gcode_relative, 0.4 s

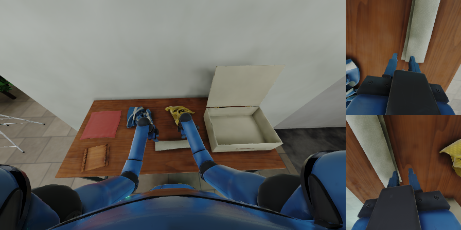R 514 -101 56, 0 0 -100, 100 0 0, 29. L 491 105 62, 0 -23 -97, -100 0 0, 33. Base. Camera 104 -3 874, 60 -3 -80, -4 -100 0

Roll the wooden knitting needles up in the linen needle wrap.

T1 G91 G1 X3.5 Y-0.7 Z-24.1
T2 G91 G1 X21.5 Y-35.2 Z-23.1 A11.8 B0.0 C0.3 S28.5
